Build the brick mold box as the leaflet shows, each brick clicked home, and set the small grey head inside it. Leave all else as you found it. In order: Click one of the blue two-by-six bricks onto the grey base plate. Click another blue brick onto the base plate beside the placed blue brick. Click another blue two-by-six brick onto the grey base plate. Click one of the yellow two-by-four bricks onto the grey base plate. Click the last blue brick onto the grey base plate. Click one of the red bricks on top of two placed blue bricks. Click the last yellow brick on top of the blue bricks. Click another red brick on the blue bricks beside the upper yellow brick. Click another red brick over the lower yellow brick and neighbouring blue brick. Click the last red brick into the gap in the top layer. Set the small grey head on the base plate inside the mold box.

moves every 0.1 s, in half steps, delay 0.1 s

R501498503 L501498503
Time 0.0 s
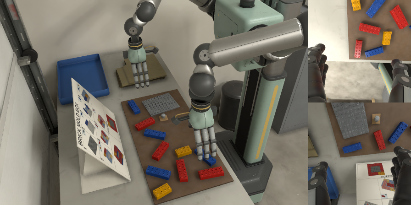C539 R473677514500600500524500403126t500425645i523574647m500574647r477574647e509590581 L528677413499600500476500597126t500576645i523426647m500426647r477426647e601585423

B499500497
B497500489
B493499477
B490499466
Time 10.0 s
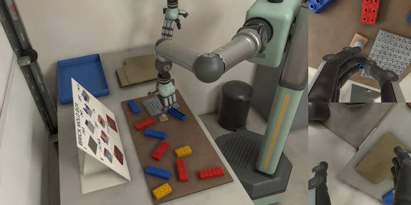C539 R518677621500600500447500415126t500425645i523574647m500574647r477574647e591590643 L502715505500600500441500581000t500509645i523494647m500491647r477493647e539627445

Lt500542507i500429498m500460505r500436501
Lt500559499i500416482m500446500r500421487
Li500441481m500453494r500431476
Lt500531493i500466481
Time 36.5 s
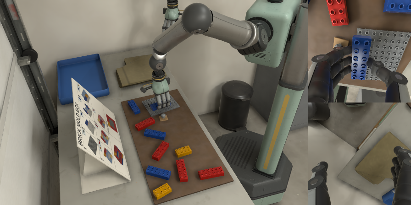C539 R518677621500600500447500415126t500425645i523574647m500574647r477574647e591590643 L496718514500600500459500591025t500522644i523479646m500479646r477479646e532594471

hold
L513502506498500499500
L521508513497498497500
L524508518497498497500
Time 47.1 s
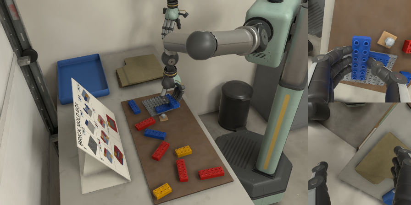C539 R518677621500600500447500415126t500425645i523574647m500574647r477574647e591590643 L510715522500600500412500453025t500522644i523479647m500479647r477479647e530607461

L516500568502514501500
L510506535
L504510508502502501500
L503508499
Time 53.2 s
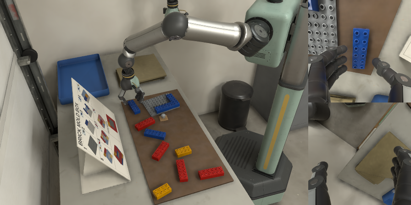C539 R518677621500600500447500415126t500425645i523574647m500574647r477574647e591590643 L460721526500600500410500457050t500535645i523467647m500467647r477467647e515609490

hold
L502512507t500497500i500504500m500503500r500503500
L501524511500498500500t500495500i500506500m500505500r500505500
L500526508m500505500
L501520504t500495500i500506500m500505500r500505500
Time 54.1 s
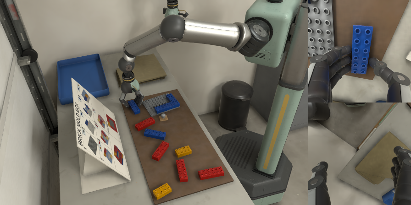C539 R518677621500600500447500415126t500425645i523574647m500574647r477574647e591590643 L459727528500600500410500457034t500527645i523477647m500476647r477476647e514612493

Lt500495500i500506500m500505500r500505500
Lt500501500i500501499m500505500r500502500
Lt500498500i500503499m500501500r500501500
L502496501t500485495i500509497m500506498r500507498
L502484501t500472489i500515495m500512496r500513496
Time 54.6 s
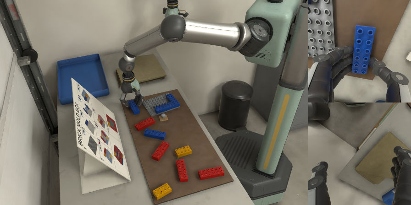C539 R518677621500600500447500415126t500425645i523574647m500574647r477574647e591590643 L460727527500600500410500457029t500526645i523480647m500480647r477479647e514612492

L506468500t500465482i500519492m500517493r500518493
L522448496r500518493
L541436490t500467483i500521492m500518493r500519493
L571454482501502503500
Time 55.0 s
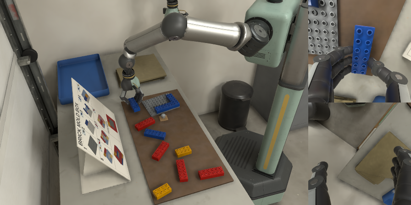C539 R518677621500600500447500415126t500425645i523574647m500574647r477574647e591590643 L462719527500600500410500457025t500523644i523481647m500480646r477479647e517606487

L593482477502504501500t500468484e534492425
L584498478e526506437
L559500485500502500500
L532508493
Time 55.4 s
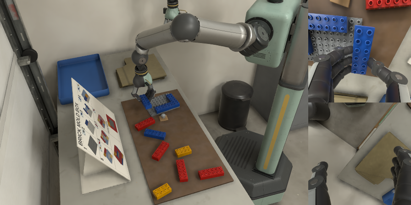C539 R518676621500600500447500415126t500425645i523574647m500574647r477574647e591590642 L480715522499600501409500459025t500523644i523481647m500480646r477479647e524605473

L511512499
L504508501
L502502501
hold
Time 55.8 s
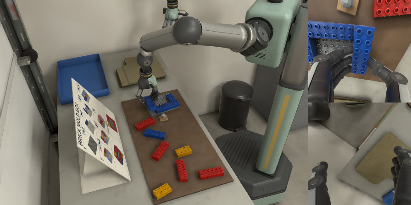C539 R518677621500600500447500415126t500425645i523574647m500574647r477574647e591590643 L481718522499600501409500459025t500523644i523481647m500480646r477479647e524606473

hold
hold
hold
L501506503499496496500
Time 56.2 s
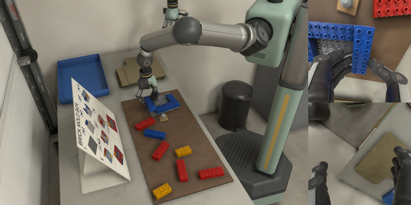C539 R518677621500600500447500415126t500425645i523574647m500574647r477574647e591590643 L481718522499600501409500459025t500523644i523481647m500480646r477479647e524606473

L499516502500494492500
L499520502500494494500
L502518501
L504516501500500500500
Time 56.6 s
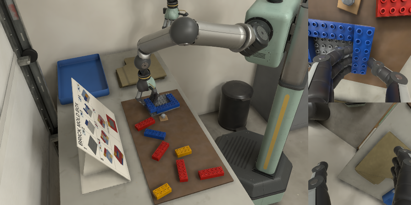C539 R518677621500600500447500415126t500425645i523574647m500574647r477574647e591590643 L480722522504600501411504455025t500523644i523481647m500480646r477479647e521608475

L506512500
L506510502
L504508501
L503510499
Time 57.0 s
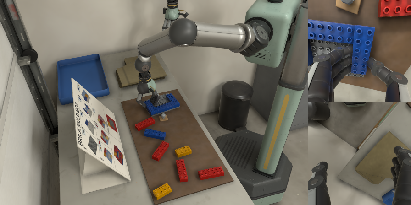C539 R518677621500600500447500415126t500425645i523574647m500574647r477574647e591590643 L481725522504600501410504456025t500523644i523481647m500480646r477479647e521609476

L505512497
L505506497
L503502499
L503502499
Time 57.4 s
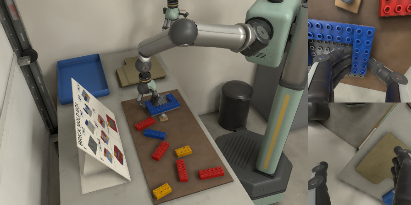C539 R518677621500600500447500415126t500425645i523574647m500574647r477574647e591590642 L481725522503600501410504456025t500523644i523481647m500480646r477479647e521609476

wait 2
L503500499t500483494i500511497m500510497r500510497
L503498499t500499500i500501500m500501500r500501500
Lt500501500i500499500m500499500r500499500
hold
L503498499t500500499i500499500m500499500r500499500
L503494499t500501500
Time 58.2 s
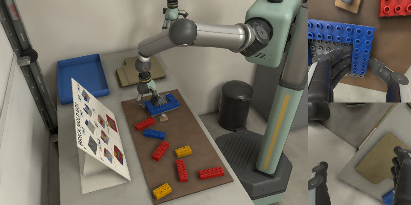C539 R518677621500600500447500415126t500425645i523574647m500574647r477574647e591590642 L481725522504600501410504456030t500525644i523479647m500478647r477477647e521609476

L503480499t500504500i500495500m500495500r500495500
L499466497t500510500i500488499m500491500r500492500
L490468486503502497500t500511500m500490499r500491499
L480480471506504494500t500507500
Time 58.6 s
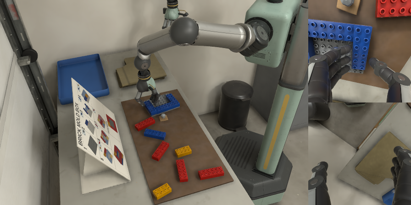C539 R518677621500600500447500415126t500425645i523574647m500574647r477574647e591590643 L480720521504600502410505456044t500532644i523470647m500470647r477470647e522607474

L475496465507504492500i500497500m500497500r500497500
L477506467504504493500
L488520479
L498528493
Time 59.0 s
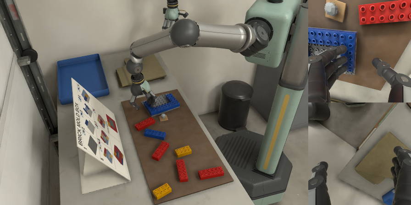C539 R518677621500600500447500415126t500425645i523574647m500574647r477574647e591590643 L475721514510599505409511459050t500535644i523467647m500467647r477467647e522609474

L503534497t500500501
L506544494
L505542491
L505540491m500499501r500498501
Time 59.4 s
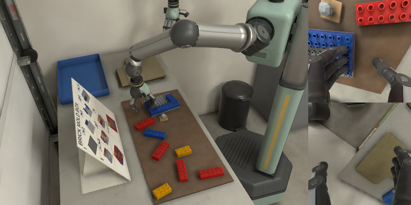C539 R519676621499600500447500415126t500425645i523574647m500574647r477574647e591590642 L475723514511599507410513459050t500535645i523468645m500468645r477468645e521611475

Lr500498502
Li500499503m500499502r500498502
L508532494i500498503r500498502
L506502500492500512500
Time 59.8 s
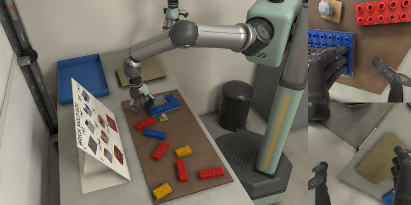C539 R518677621500600500447500415126t500425645i523574647m500574647r477574647e591590642 L475723514512599507410514459050t500535645i523468646m500467646r477468646e520611475

L504472499491498516500i500498503m500499502r500497502
L512462470493486515500r500497502
L519462433495472509500r500500501
L528478398496460505500i500501499m500501500r500502500e551526411
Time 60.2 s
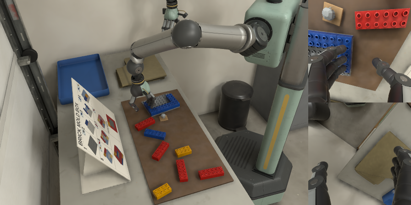C539 R518677621500600500447500415126t500425645i523574647m500574647r477574647e591590642 L476717507505600504414506450051t500535645i523466648m500466648r477465648e527608466

L528490385497454503500m500501499r500502499
L524500396497458501500e550554421
L519500414496466499500e542554440
L518498424496470499500e535526461
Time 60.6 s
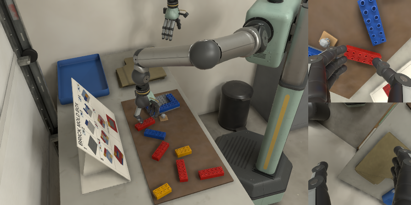C539 R518677621500600500447500415126t500425645i523574647m500574647r477574647e591590643 L480717483503600504434505425050t500535645i523467647m500467647r477467647e539620447

L520498422496468499500e534480479
L521494412496464501500e535446490
L524494403497462501500e537450491
L526496391497458501500
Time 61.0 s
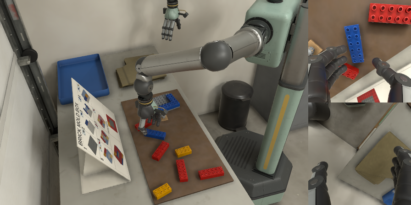C539 R518677622500600500447500415126t500425645i523574647m500574647r477574647e591590643 L483716467502600503454503411050t500535645i523467647m500467647r477467647e547612444

L527500381498454499500
L528498372498452499500
L529498375496450501500
L528496379496450501500
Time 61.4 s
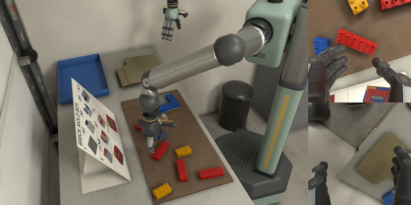C539 R518677621500600500447500415126t500425645i523574647m500574647r477574647e591590643 L489717437501600502493502400050t500535645i523467647m500467647r477467647e555608441

L529496375496450501500
L529496375497452501500
L527498381497452501500
L522504396497454501500
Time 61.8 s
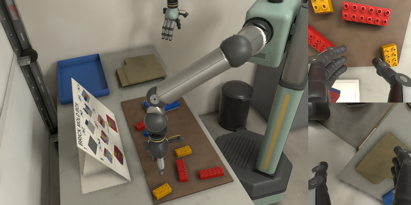C539 R518677621500600500447500415126t500425645i523574647m500574647r477574647e591590643 L494717413500600501525501403050t500535645i523467647m500467647r477467647e558610438

L518510417496458501500
L514516450496464499500
L509518478498474499500
L504510493500486500500
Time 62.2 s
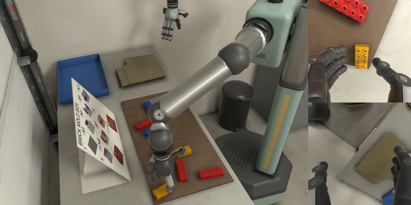C539 R518677621500600500447500415126t500425645i523574647m500574647r477574647e591590643 L496720400500600500550500413050t500535645i523467647m500467647r477467647e556615437

hold
L504498501
hold
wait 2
L502512501t500496500i500504500m500503500r500504500
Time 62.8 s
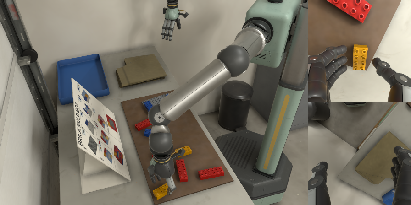C539 R518677621500600500447500415126t500425645i523574647m500574647r477574647e591590643 L496721400500600500552500414050t500535645i523467647m500467647r477467647e556616437

L504524499t500494500i500506500m500505500r500505500
L504528499r500505500
L503522499t500494500i500506500m500505500r500506500
L502510501t500494500i500506500m500505500r500506500
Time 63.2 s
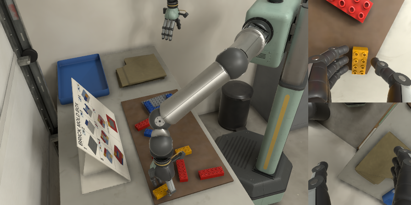C539 R518677621500600500447500415126t500425645i523574647m500574647r477574647e591590643 L496726400500600500552500414040t500530645i523472647m500472647r477472647e555619437

Lt500494500i500506500m500505500r500506500
Lt500494500i500506500m500505500r500506500
Lt500494500i500506500m500505500r500506500
L504498501t500499500i500503500m500505500r500503500
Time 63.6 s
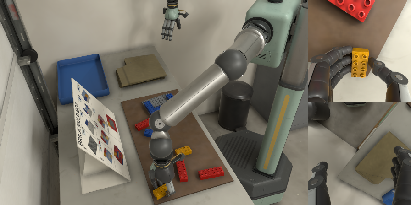C539 R518677621500600500447500415126t500425645i523574647m500574647r477574647e591590643 L496727400500600500552500414029t500525646i523478648m500478647r477478647e555619437

Lt500499499i500501499m500502500r500500499
Lt500485494i500508497m500506498r500508497
L504496501t500472488i500515495m500512496r500514495
L502482501t500464481i500520492m500517493r500519493
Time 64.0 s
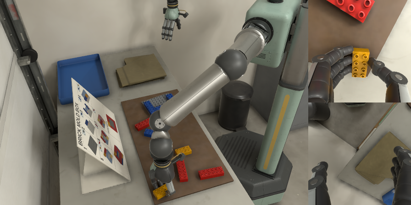C539 R518677621500600500447500415126t500425645i523574647m500574647r477574647e591590643 L496727400500600500552500414026t500523645i523479647m500479647r477479646e555619437

L503462505t500466482r500519493
L500444527499502502500t500467483m500518493
L497436556
L493456590500502500500r500520493
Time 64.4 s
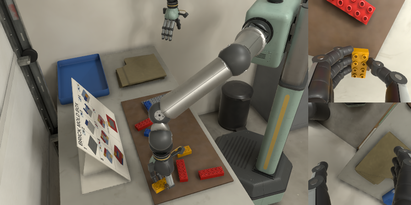C539 R518677621500600500447500415126t500425645i523574647m500574647r477574647e591590643 L496717406499600500551500414025t500522644i523479647m500479646r477479646e559612437

L489484616
L487500628501504498500
L487500628
L489500627502504501500
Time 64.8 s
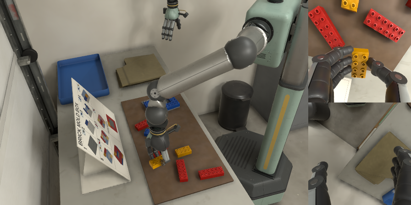C539 R518677621500600500447500415126t500425645i523574647m500574647r477574647e591590643 L493715432500600500549500413025t500522644i523479647m500479646r477479646e560609437

L490500625
L490498625502502501500
L489500627500502500500
L488500626500504500500e452540512
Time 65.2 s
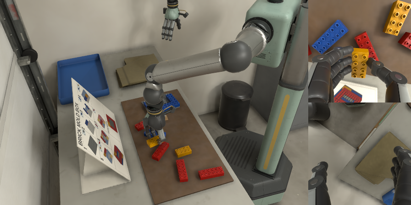C539 R518677621500600500447500415126t500425645i523574647m500574647r477574647e591590643 L490715459499600500547500412025t500522644i523479647m500479646r477479646e555615438

L487500620e447528521
L494498586503502499500e459528516
L500498554e472532510
L499498537
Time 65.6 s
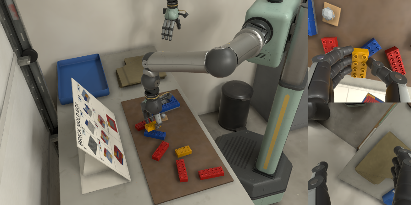C539 R518677621500600500447500415126t500425645i523574647m500574647r477574647e591590643 L488715479500600501546500411025t500522644i523479647m500479646r477479646e547620441

L499500531
L498498533500502500500
L498496533e482542505
L500498534e480524510
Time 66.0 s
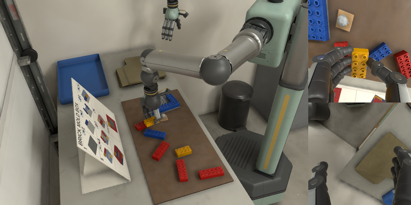C539 R518677621500600500447500415126t500425645i523574647m500574647r477574647e591590643 L487715486500600500545500411025t500522644i523479647m500479646r477479646e543628442

L502498534e478494518
L499498542e475454528
L496496553501502503500e470426541
L497496558e467426551
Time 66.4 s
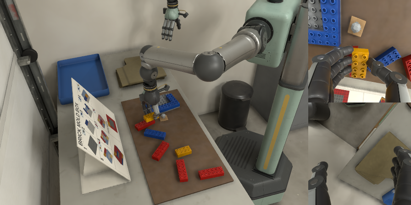C539 R518677621500600500447500415126t500425645i523574647m500574647r477574647e591590643 L486715495500600500544500410025t500522644i523479647m500479646r477479646e538621448

L497496558e467442552
L492496577502502501500
L490498604
L487498620502502501500
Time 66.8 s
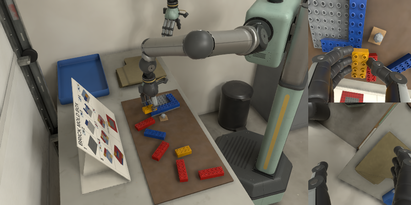C539 R518677621500600500447500415126t500425645i523574647m500574647r477574647e591590643 L484715515500600500543500410025t500522644i523479647m500479646r477479646e529609462

L488498624502504501500
L490498604
L495498576
L498502539t500468485m500519493
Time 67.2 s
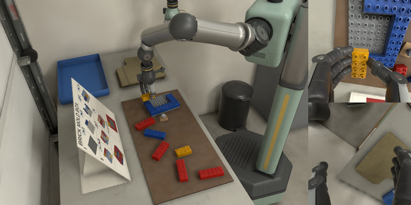C539 R518677622500600500447500415126t500425645i523574647m500574647r477574647e591590643 L482716534500600501542500409025t500522644i523479647m500479646r477479646e520605481

L501510511
hold
L503502499
L502498501
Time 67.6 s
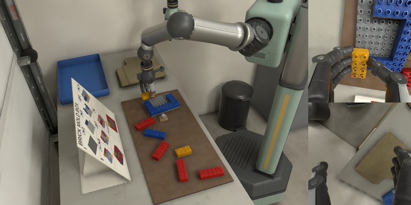C539 R518677621500600500447500415126t500425645i523574647m500574647r477574647e591590642 L482717536500600501542501409025t500522644i523479647m500479646r477479646e519605483

hold
hold
L503504497502502501500
L502512494504502501500
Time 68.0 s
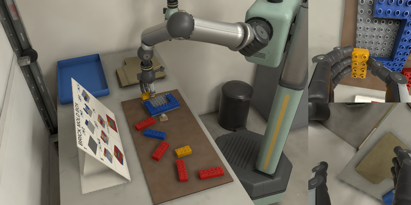C539 R518677621500600500447500415126t500425645i523574647m500574647r477574647e591590643 L482718536500600502541502409025t500522644i523479647m500479646r477479646e519606482

L502518494504500501500
L503518497
L504516499
L504512499
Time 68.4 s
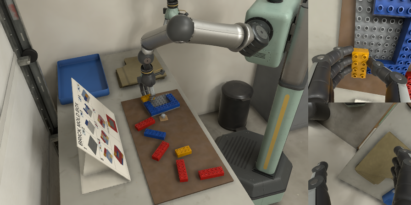C539 R518677621500600500447500415126t500425645i523574647m500574647r477574647e591590643 L482722535500600504541504409025t500522644i523479647m500479646r477479646e519608481

L503510499
L503508499
L504510499
L505512497
